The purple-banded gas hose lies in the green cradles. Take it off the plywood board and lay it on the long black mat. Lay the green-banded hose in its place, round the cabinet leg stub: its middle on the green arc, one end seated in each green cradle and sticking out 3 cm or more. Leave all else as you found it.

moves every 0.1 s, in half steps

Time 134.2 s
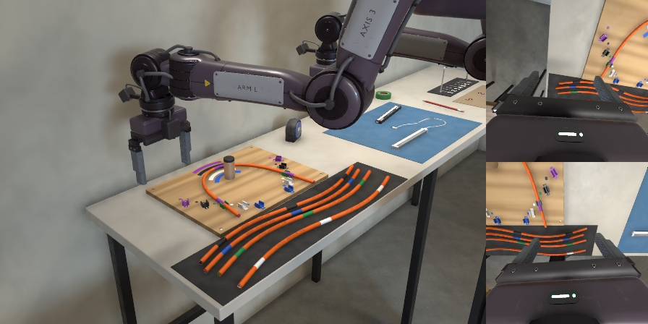C526 R553609541500600500566500576110e631564497 L456613466500600500566500576110e537560425

R503498499 L503498499
B503504500
B512514500
R498500499 B521525500
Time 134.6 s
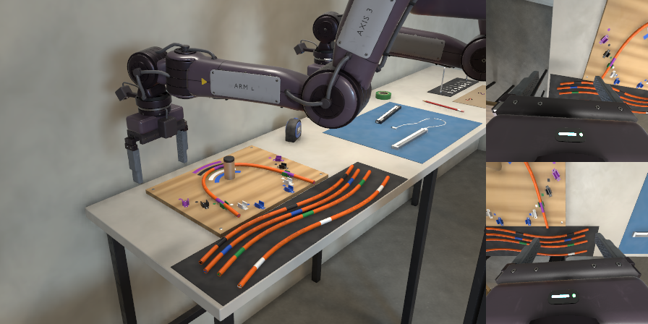C526 R549609541499600500566501575110e628564497 L453612466499600500566501576110e534560424

B526531500
B525530500
B519522500
hold
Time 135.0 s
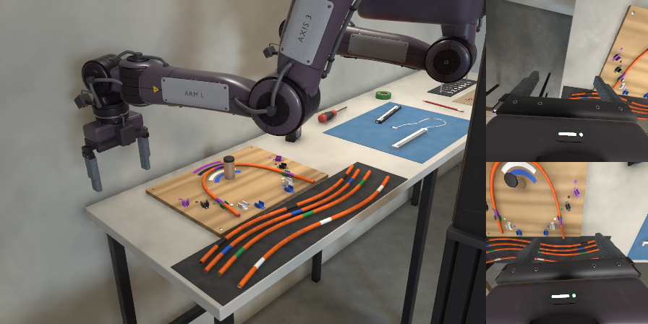C526 R530610538501600500566499576110e612564494 L433615462501600500565499576110e518560422

hold
hold
hold
hold
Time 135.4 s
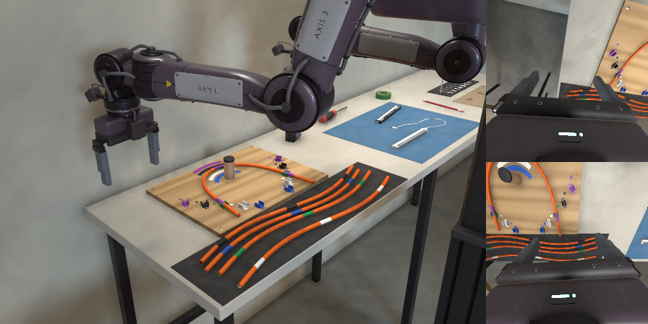C526 R536609539500600500566500575110e613564494 L439612463500600500566500575110e519561422

hold
hold
hold
hold
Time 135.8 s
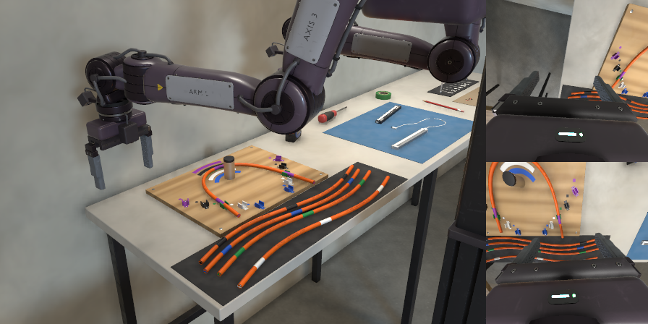C526 R533609538500600500566500575110e612564494 L436614463500600500566500576110e518560422

hold
R500506500500500500460 L514504508500502500460
R493516501500500500460 L524514520500504500460
R488528501499498502460 L543524535499506502460
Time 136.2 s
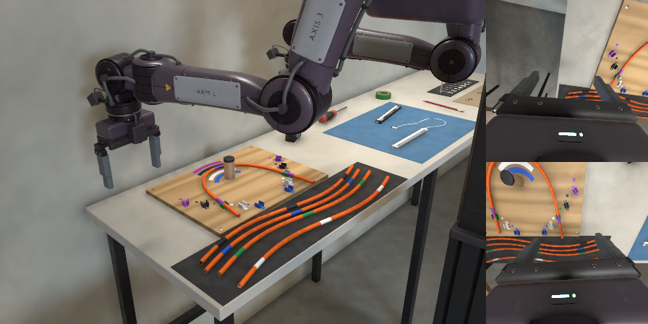C526 R532612539500600500565500576110e612564495 L441615466500600500567500574110e519561422

R487536501 L560532547499508502500
R486542498 L574536555500508500460
R486544498502498501460 L577538559502510501460
R485546500502496501460 L577540559502510501460
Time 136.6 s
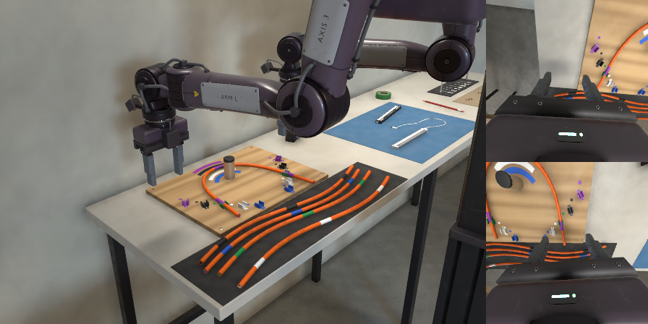C526 R529620538500600500564500577073e610564497 L454623477499600500571501570061e526562422

R485546500500498500460 L577540559500510500463
R483544499500498500465 L575540558500510500500
R481544498 L575540558500510500500
R483546499499498502500 L574540555501510498500
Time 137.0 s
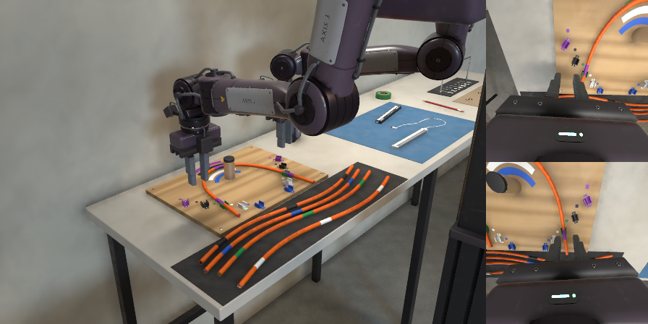C526 R525632538500600500563500578024e607564501 L472633492499600499577501563024e530563423

R486544498 L566538552503510499500
R490542498500498500500 L551538538502510501500
R495540498502498501500 L533536524500510500500
R498528499 L516526509500506500500
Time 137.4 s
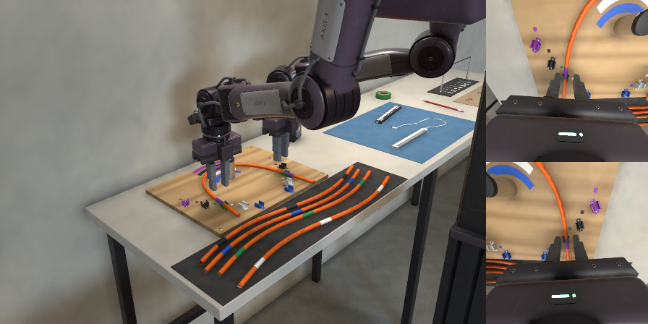C526 R522641538500600500562500579024e603563503 L482641499500600500581501558024e531562427

R501516498500498500500 L504514502502504501500
R501508498
L502500496
hold
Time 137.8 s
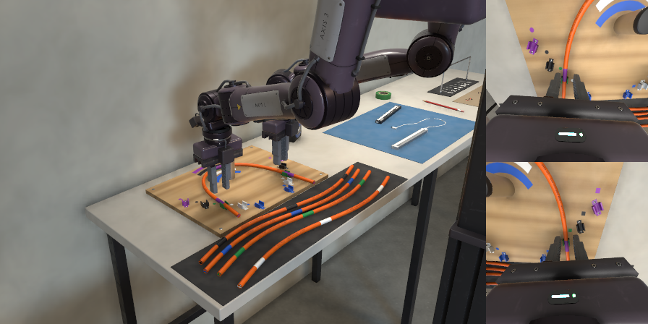C526 R522644538500600500561500579024e602563504 L482643500499600500582500557024e531562428

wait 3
R502498496
R502496496 L499498497
hold
hold
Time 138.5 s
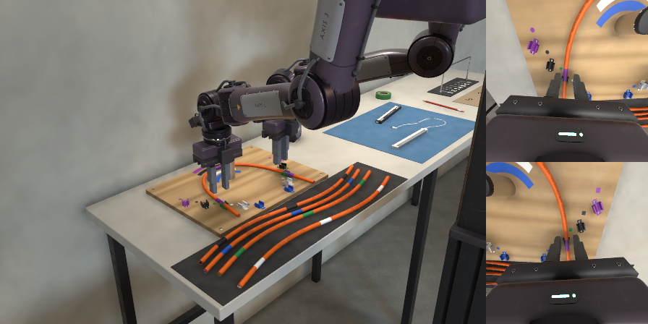C526 R522643538500600500561500579024e602563504 L482643500499600500582500557024e531562428

hold
R499516497 L499514497498500499500
R496532498 L497530497
R494534499 L496534498
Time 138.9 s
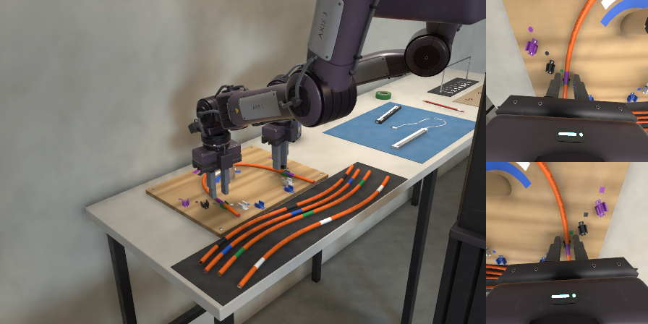C526 R522647538500600500561500579024e601563504 L481647499500600499582501557024e530561429

R496526500 L497528501
R501518498 L501518498
R503510499 L502510496
hold
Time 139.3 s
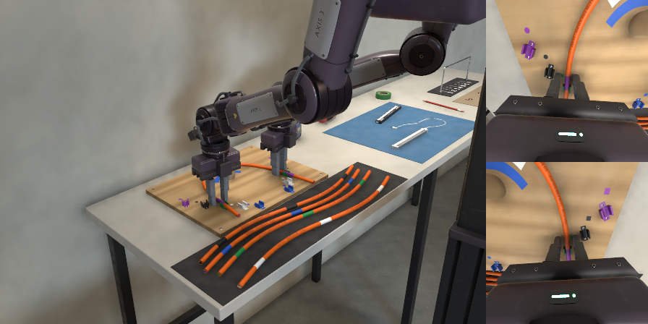C526 R521652538500600500561500579024e599562505 L481652499500600499582500557024e529561431

hold
R501500498500500500476 L500498500501500498476
hold
hold
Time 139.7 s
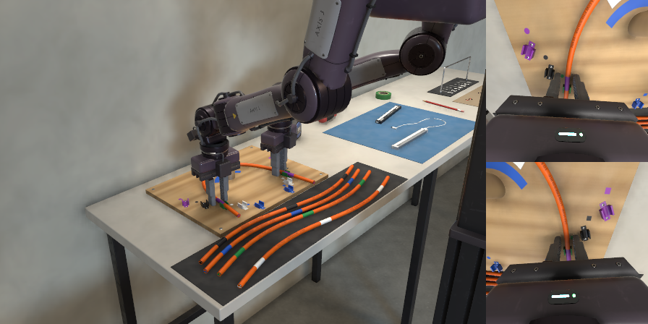C526 R521652538500600500561500579024e598562506 L480652499501600500582500557023e529561432

hold
L503498497
hold
hold
hold
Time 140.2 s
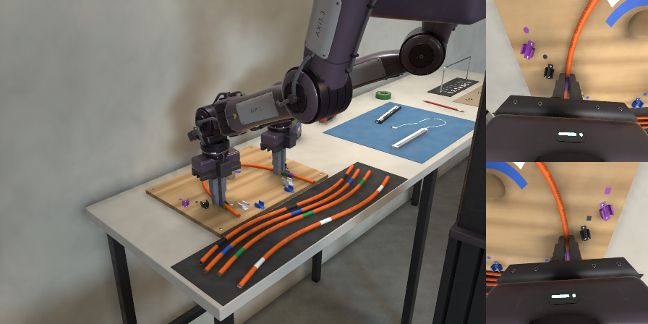C526 R521652538500600500561500579008e599562506 L481652499501600500582500557008e529561432

R503482499 L501484498501500503500
R503462499502500501500 L499464497
R503436497502498501500 L500438496
R509416495500494500500 L502416490500502500500
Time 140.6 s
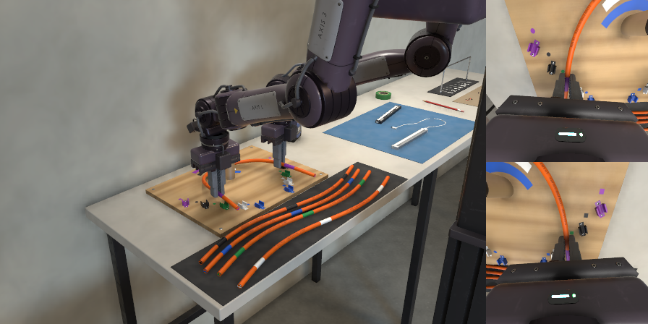C526 R521647538500600500561500579008e602563504 L480646499500600500582500557008e531562428

R528416491500480500500 L506416472500514500500
R550430485500466500500 L508430449500526500500
R566458480500454500500 L510458430500534500500
R573484474499446497500 L513486423498538499500
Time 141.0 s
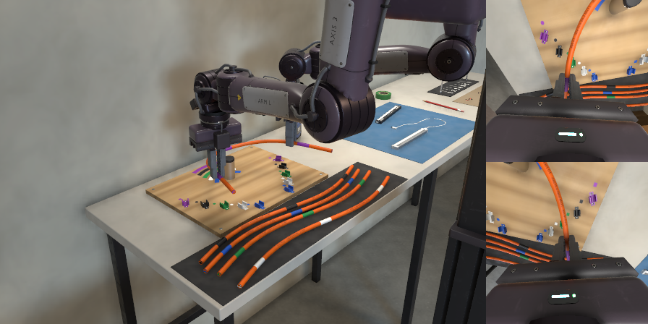C526 R529630536499600501545500589008e613564498 L481630492499600501589500545008e536564416

R575506470499444497500 L516508422498540499500
R573520469500444500500 L517520424500542500500
R571528469500444500500 L519528425500540500500
R570532466500444500500 L520532428500540500500
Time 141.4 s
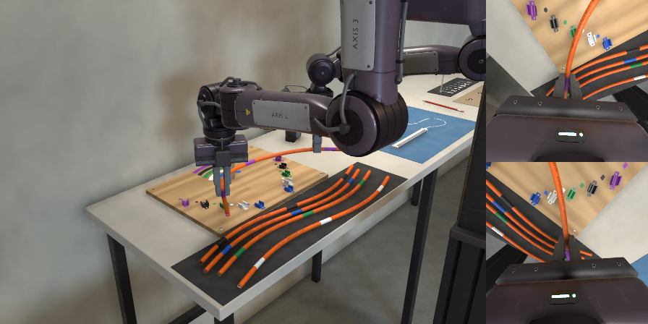C526 R547633529500600500497500600008e628563494 L486633473500600500599500512008e544564404

R567534462500446500500 L522534431500540500500
R566536460500444500500 L526534433500540500500
R563536458498444499500 L527534435500540500500
R561534457498444499500 L530534439500540500500
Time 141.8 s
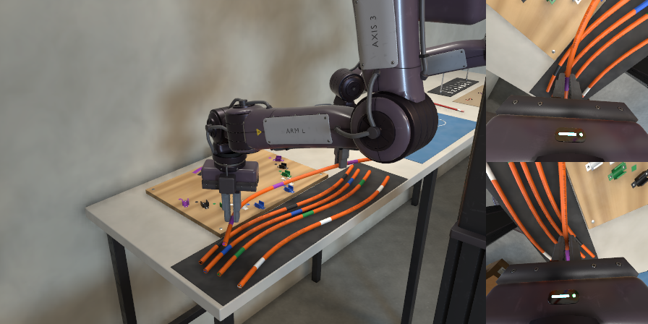C526 R560640521500600500461499592008e642558500 L490640460500600501599500484008e549561394

R556532455500446500500 L532534440500540500500
R551530455500448500500 L534530445500538500500
R539522463500460500500 L527522460500530500500e504486462
R527514475500474500500 L519514473500520500500e504490477
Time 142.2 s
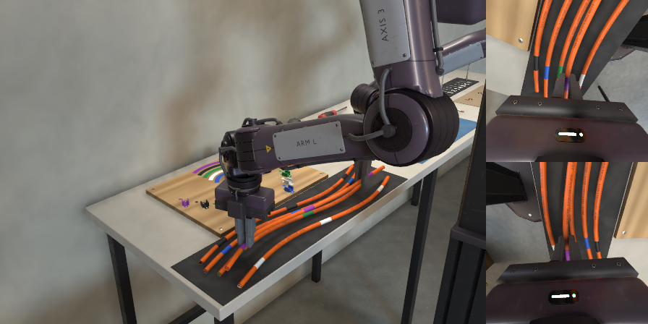C526 R573647511500600500426500567008e651552512 L498647447500600501589500454008e551558384

R513506486500486500500 L508506486
hold
hold
hold
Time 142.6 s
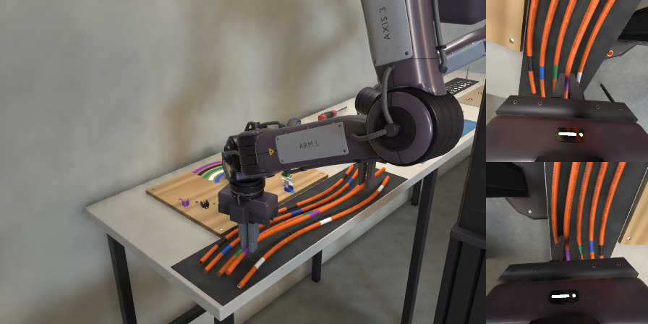C526 R574648510500600500422500562008e652551514 L499648445500600501587500451008e551557382

R503516499 L502516496499500502500
R503532499 L502530495499502502500
R500528500 L500528496
R500518500500500500510 L498518499500500500510
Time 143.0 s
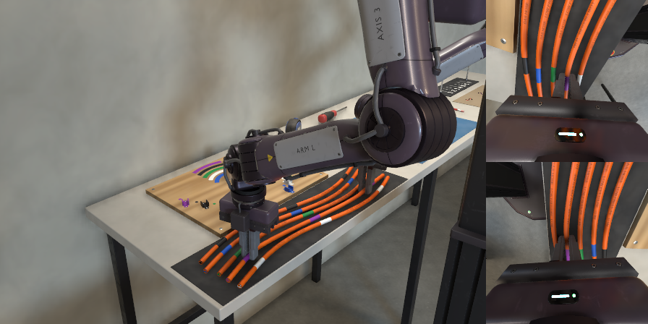C526 R574653510500600500422500562008e650552515 L499653445500600500586500450008e548557382

hold
L503500499
hold
L503500499
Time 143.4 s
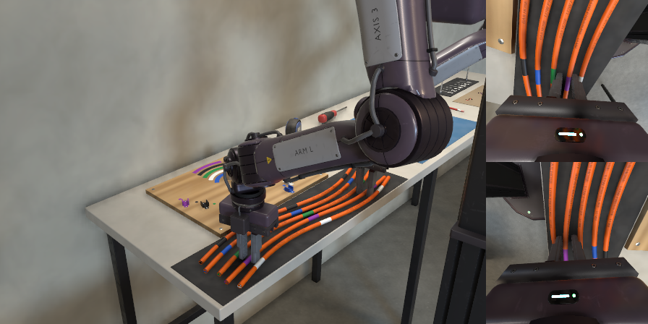C526 R574654510500600500422500562018e649552515 L499654445500600500587500450018e548558382

hold
R500500500
hold
hold
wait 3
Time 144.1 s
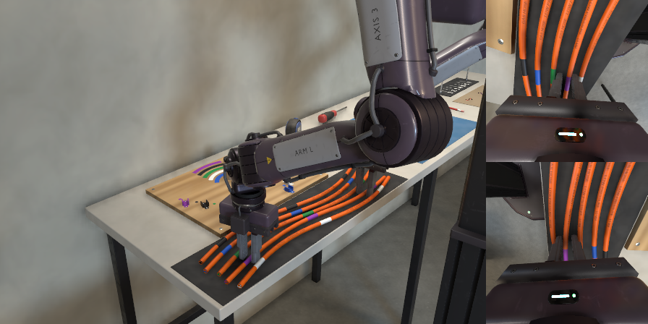C526 R574654510500600500422500562018e649552515 L499654445500600500587500450018e548558382

L503500499
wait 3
R519498522 L488498479
R539498550500498500500 L472498455
R554498575500494500500 L463498435
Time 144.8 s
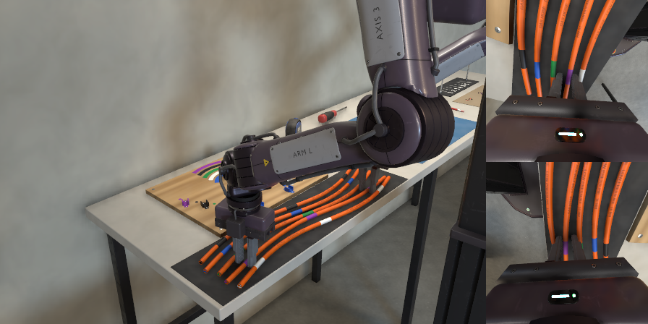C526 R577654513500600500422500562018e652550516 L497654442500600500587500450018e548557381

R559498588500492500500 L459498425
R557498592500490500500 L457498421500498500500
R550496584500490500500 L462496428e505496494
R534484557500494500500 L476484452
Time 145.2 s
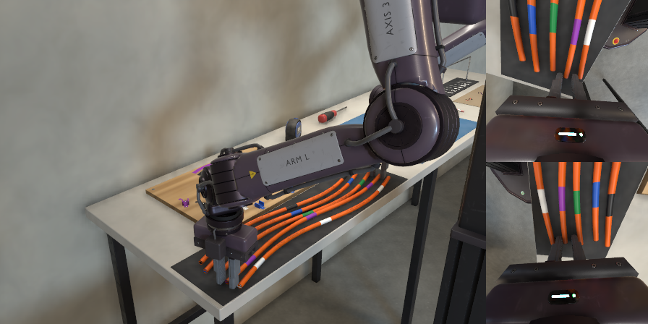C526 R590654535500600500417500556018e656544524 L487654424500600500587500451018e549556379

R514470522 L489470480
R493462490 L503462512500502500500
R474462471 L517462541500504500500
R458474457500502500500 L524474568500506500500
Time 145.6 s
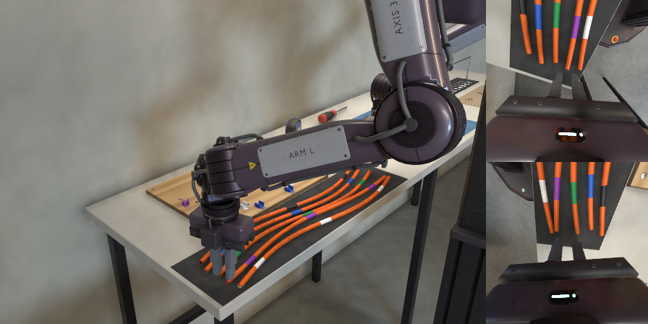C526 R589646535500600500417500555018e658541525 L487646426500600500586500449018e552556380

R447488447500504500500 L529488586500508500500
R442496443 L530496593500508500500
R443498441500502500500 L531498591500508500500
R454498451500502500500 L528498574500508500500
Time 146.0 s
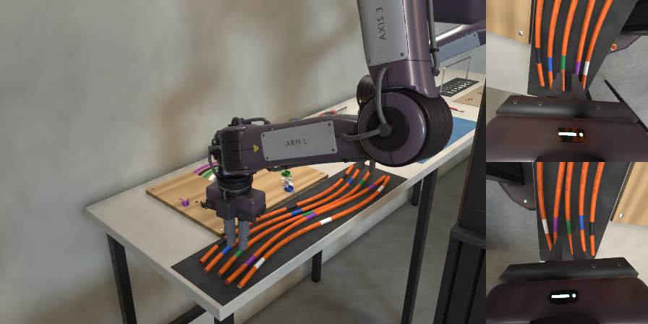C526 R577645523500600499418500557018e652548520 L494645446500600500583500444018e547558384

R468498464502502501500 L521498551500506500500
R484498482 L512500527
R496498494
hold
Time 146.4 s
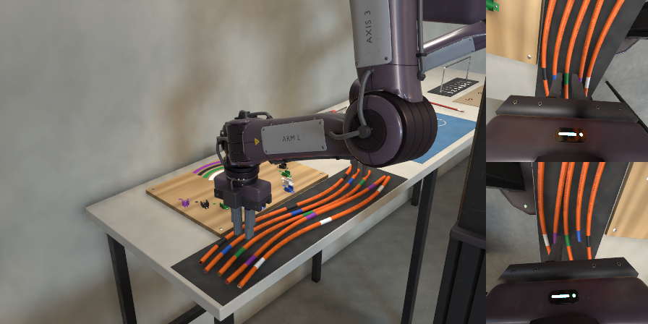C526 R572645518500600500418500558018e649551519 L496645453500600500582500442018e545559386

hold
R501500498498500499497 L501498498502500501500
R501504498 L501502498
R501518498 L501518498
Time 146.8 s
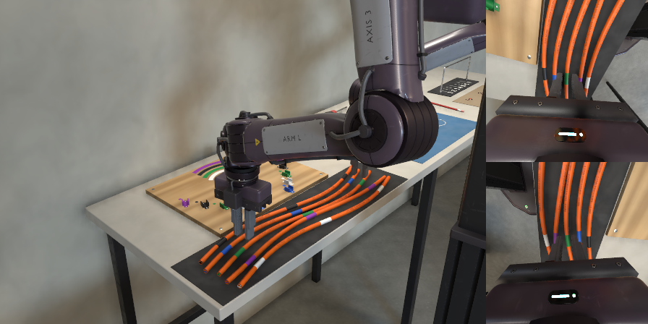C526 R572645518500600499418501558018e649551518 L496645453500600500582501442018e545559385

R501532498 L503534499
R501536498 L503536499
R501532498502502501500 L501532498
R501522498 L501522498
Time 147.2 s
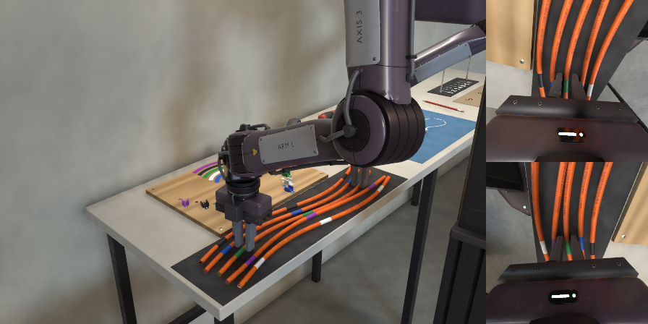C526 R572653518500600500419500558015e647552519 L497653453500600500582500442018e541559386

R501512498500500500500 L501512498
hold
R503502499
R503500499500500500485 L501498498501500498482
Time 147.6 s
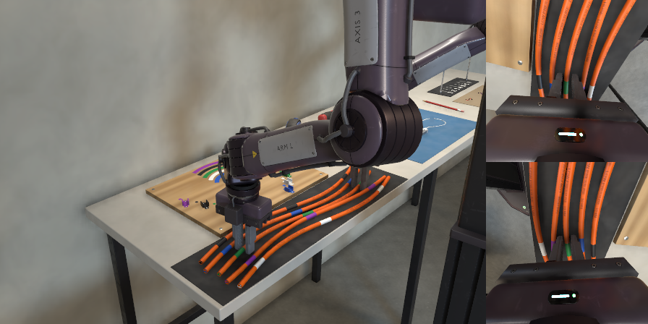C526 R572655518500600500419501558015e646552520 L496654453500600500582500442018e540560386

hold
hold
hold
hold
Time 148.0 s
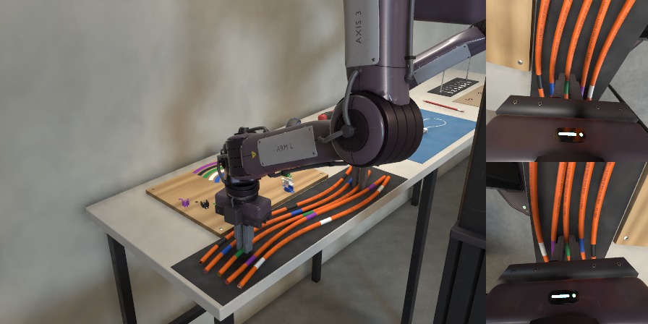C526 R572654518500600500419501558008e646552520 L496654453500600501582500442008e540560386

hold
hold
hold
R500486500502500501500 L501486498499500502500
R500468500 L500470500
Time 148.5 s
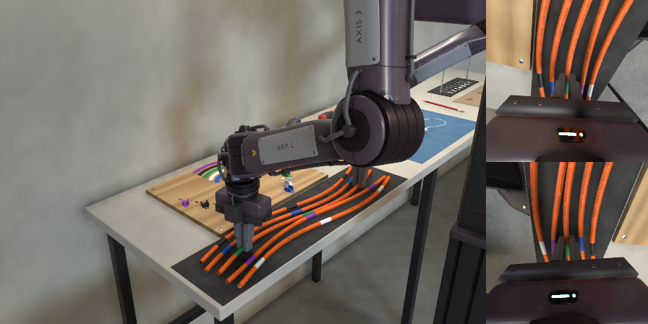C526 R572652518500600500419500558008e647552520 L496652453500600500582500442008e541560386

R500444500 L500444500
R497424501500502500500 L499424502500498500500e545500507
R490416508500514500500 L492416507500488500500
R480418520500528500500e479532420 L485418518500478500500
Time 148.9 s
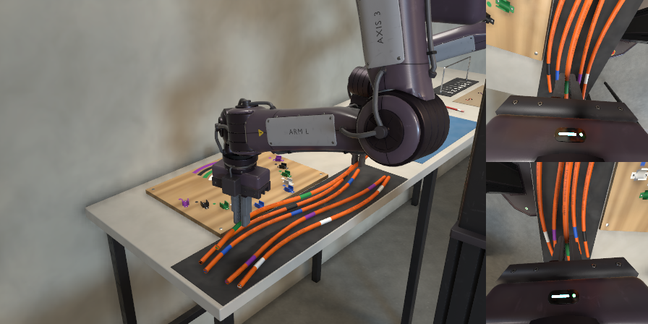C526 R570636520499600500423499564008e650552515 L495636454499600501585501447008e549559387

R469440530500540500500 L476438529500470500500
R459464532501550498500 L470464537498462499500
R451484531499554497500 L469484543498460499500
R448496527498554499500 L473494545500460500500
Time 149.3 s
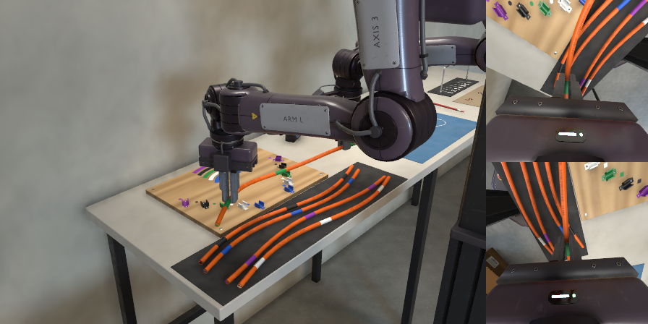C526 R563629526500600500448500585008e636560497 L490629462500600499595500470008e550562398

R446498526500552500500 L479498546502460501500
R447498524502552501500 L483498547502460501500
R445498524502552501500 L486498551500462500500
R442498522502552501500 L487498553500462500500
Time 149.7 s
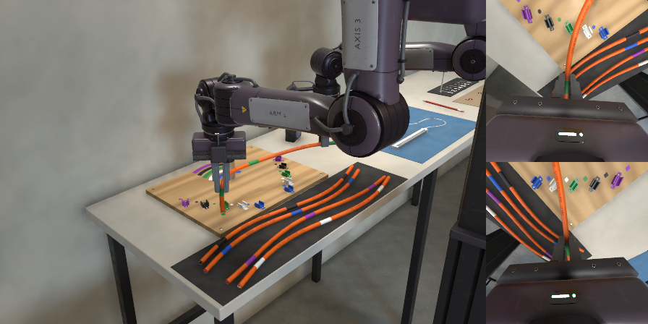C526 R550629532500600500486500599008e624563496 L485629473500600500600500500008e543564405

R439498519502552501500 L488498556502460501500
R436498515501552503500 L490498557502460501500
R437498513499552502500 L492498558500460500500
R435500512500552500500 L495502559499460502500
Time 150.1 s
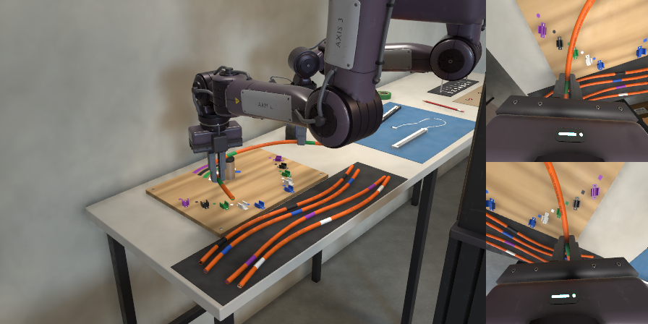C526 R534629536501600500531500595008e614564500 L482629487500600500594500534008e536564414

R432516509502552501500 L497516560499462502500
R437534509502548501500 L496534557500466500500
R455556506500536500500 L497556545502474501500
R474568504501522503500 L501568527502484501500
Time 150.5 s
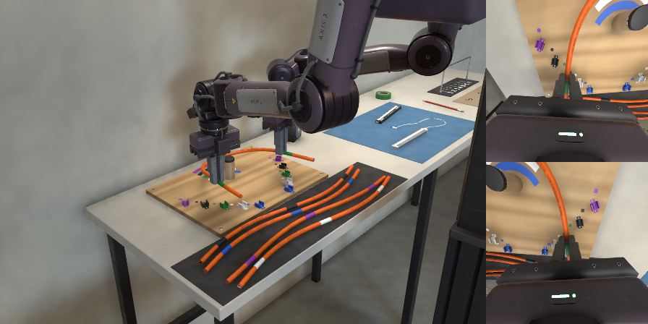C526 R522639538501600500559499581008e603563507 L481639499500600499583501555008e530562425

R491558500501510503500 L502556510502492501500
R499536497 L503536499
R502516496 L503516497
hold
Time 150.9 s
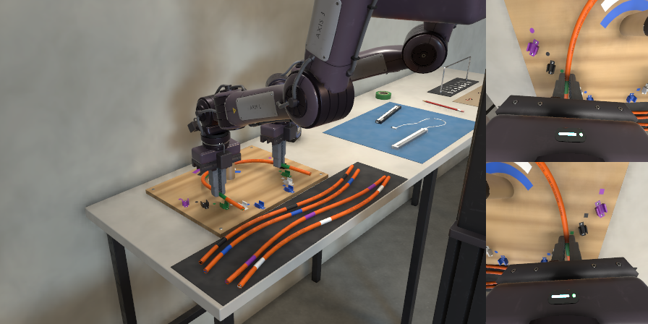C526 R521646538500600500561500579008e601562510 L481646500499600499582501557008e529562428

R501498498
L501500498
R501500498 L501502498
R501510498 L501510498501500498500
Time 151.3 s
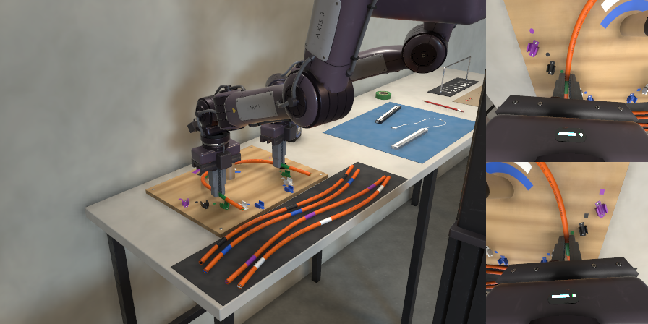C526 R521647538500600500561500579008e601562510 L481647500500600500582501557008e529562428

R501520498 L501518498
R501520498 L503522499
R501516498 L503518499
R501512498 L501512498
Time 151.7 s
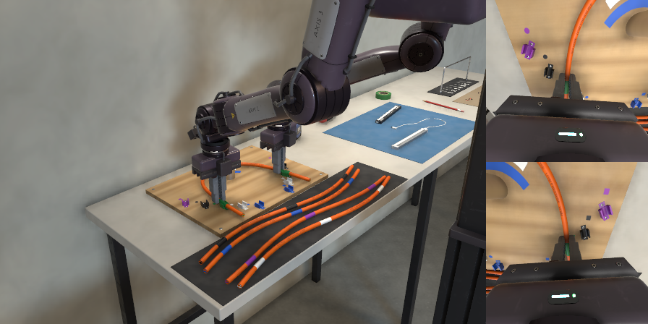C526 R521651538500600500561500579008e600561511 L481651500500600500582500557008e528561430

R501508498499500502518 L501508498500500500518
hold
hold
hold
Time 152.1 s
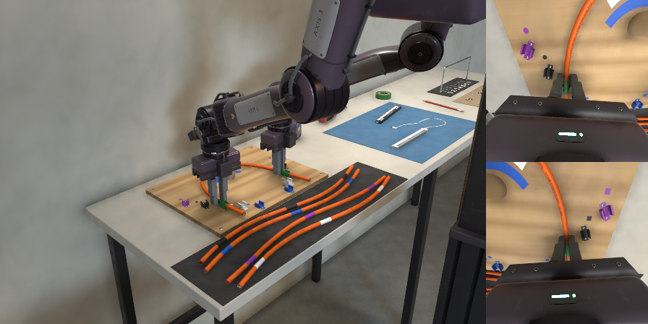C526 R521652538500600500561500579012e599561511 L481652500500600500582500557023e527561431

hold
hold
R503498499
hold
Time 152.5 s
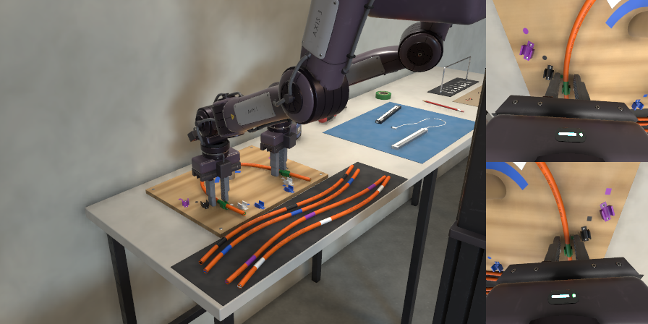C526 R521652538500600500561500579026e599561511 L481652500500600500582500557026e527561431

hold
hold
R501482498503500499500 L501480498502500501500
R501462498503500499534 L501460498502500501534
R504442500 L498442495
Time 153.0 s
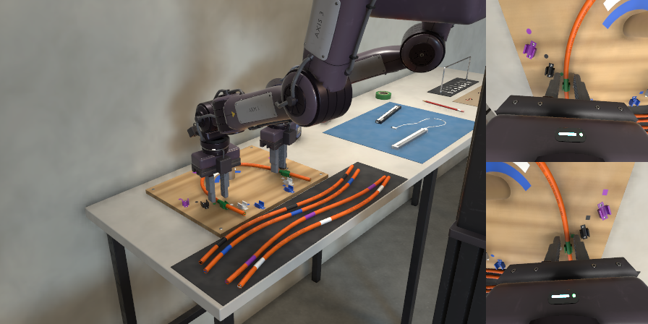C526 R521650538500600501561499579026e601562511 L481649500500600500582500557026e529561429

R509432504 L495432491
R514430508 L490430489
R515438511 L489440486
R509458509 L492458490
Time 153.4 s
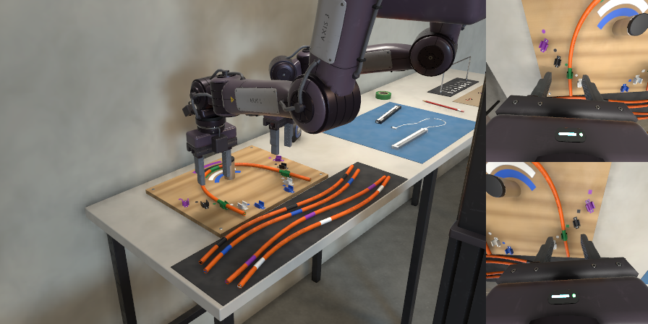C526 R523634540500600501561500579060e605563506 L479634498500600501582500557060e531563424

R505478504 L496478494
R504492500
hold
R501498498
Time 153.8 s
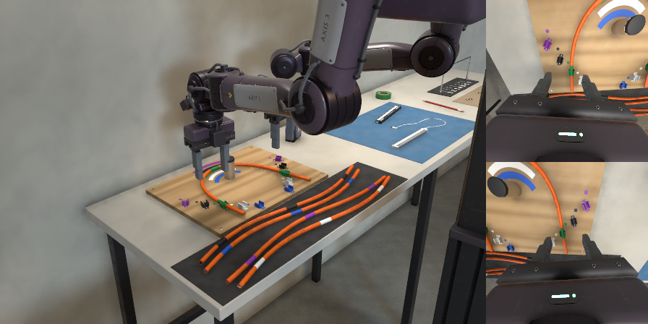C526 R524631541500600501561499579060e605563505 L478631497500600500582500557060e531563424

hold
hold
L501498498
hold
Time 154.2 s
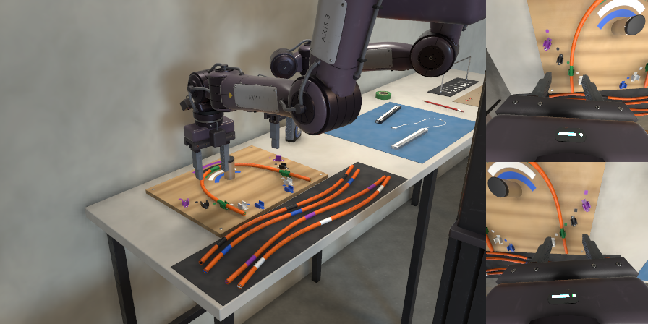C526 R524631541500600501561499579060e605563505 L478631497500600500582500557060e531563424

hold
hold
hold
hold
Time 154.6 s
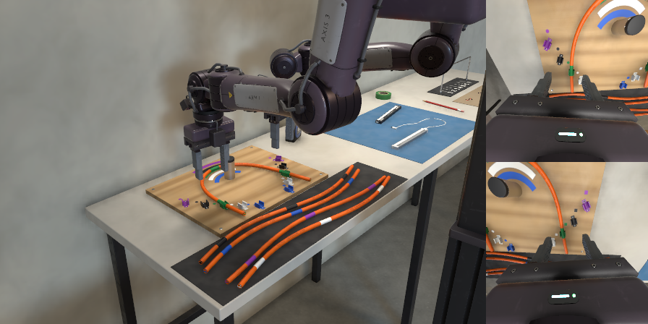C526 R524631541500600501561499579060e605563505 L478631497500600500582500557060e531563424

done
